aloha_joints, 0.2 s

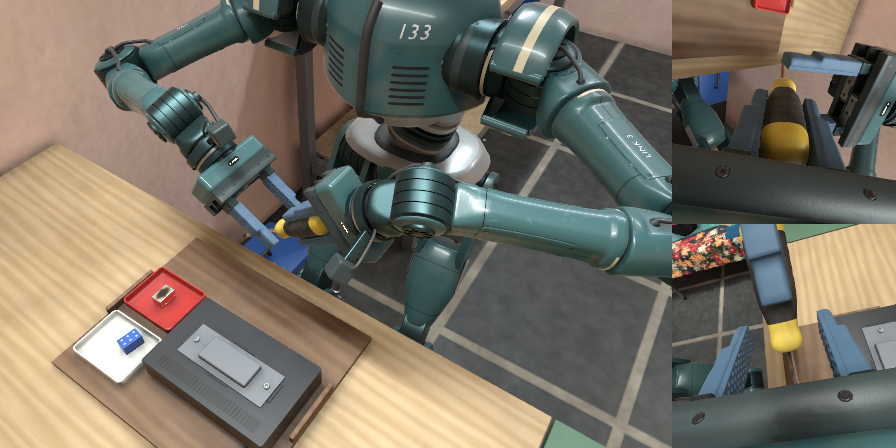R joints 62 41 -62 118 -83 53 -24, 388 23 230, 0 85 -53, 100 0 -1, 56. L joints 80 56 -75 120 -66 53 56, 391 56 248, 1 -78 -62, -1 -62 78, 29. Torso joints 387. Base. Camera 781 375 773, -58 -39 -72, -56 83 0
[1.403, 0.977, -1.317, 2.097, -1.151, 0.921, 0.979, 0.26, 1.090, 0.712, -1.087, 2.062, -1.446, 0.917, -0.418, 0.51, 0.387, 0.000, 0.000, 0.000]

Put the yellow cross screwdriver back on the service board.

[1.402, 0.977, -1.316, 2.096, -1.150, 0.921, 0.979, 0.00, 1.090, 0.713, -1.088, 2.065, -1.453, 0.913, -0.409, 0.15, 0.387, 0.000, 0.000, 0.000]
